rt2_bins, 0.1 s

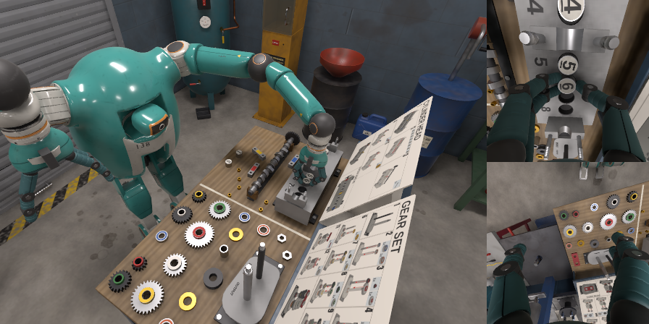R 417 -319 1205, 0 1 -100, 0 100 1, 126, tips 0 -75 146, 12 74 147, -12 74 147. L 628 280 922, -1 -2 -100, 98 20 -1, 19, tips 0 19 145, 12 -17 146, -12 -17 147. Base. Camera 901 -342 1629, -49 53 -70, 73 69 1

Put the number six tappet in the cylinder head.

0 128 128 128 128 128 128 0 128 128 128 128 128 128 128 128 128 128 128 128 128 128 128 245 128 132 129 128 125 128 128 124 129 128 128 128
